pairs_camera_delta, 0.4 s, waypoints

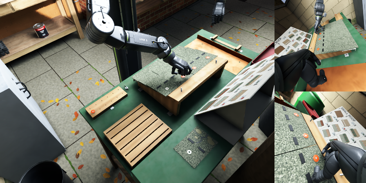R 230 -84 945, 20 74 65, 92 9 -39, 26, tips 13 13 90, 13 65 91, 5 36 62, -8 34 55, -18 33 49. L 451 -404 1091, 7 64 76, 33 -74 59, 8, tips 14 -25 90, 15 -54 92, 5 -36 62, -9 -34 55, -18 -33 50. Base. Camera 1625, -8 -64 -76

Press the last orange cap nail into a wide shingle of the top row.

R: position x=-109 y=+28 z=-16 rotation rx=+4.2 ry=+9.0 rz=+11.9 grip=-7 thumb thumb_x=+0 thumb_y=+5 thumb_z=+0 index index_x=+0 index_y=-7 index_z=+1 middle middle_x=-1 middle_y=+0 middle_z=+0 ring ring_x=-1 ring_y=+0 ring_z=+0 little little_x=+1 little_y=+0 little_z=+1 | L: position x=+0 y=+0 z=+0 thumb thumb_x=+0 thumb_y=+0 thumb_z=+0 index index_x=+1 index_y=+0 index_z=+0 middle middle_x=+0 middle_y=+0 middle_z=+0 ring ring_x=+0 ring_y=-1 ring_z=+0 little little_x=+0 little_y=+0 little_z=+0 | base forward=+0 left=+0 turn_left=+0.0
